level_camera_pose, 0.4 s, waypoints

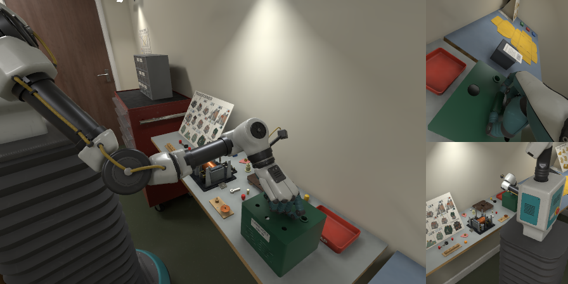R 171 405 394, 6 100 3, 52 -1 -85, 24, tips 16 20 107, 16 74 108, 6 45 62, -10 43 56, -22 42 51. Base. Camera 1333, -1 44 90, 100 3 0
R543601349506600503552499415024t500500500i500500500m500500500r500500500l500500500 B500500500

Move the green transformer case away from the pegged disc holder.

R543604349505600504552500414009t501514495i502486495r500499500
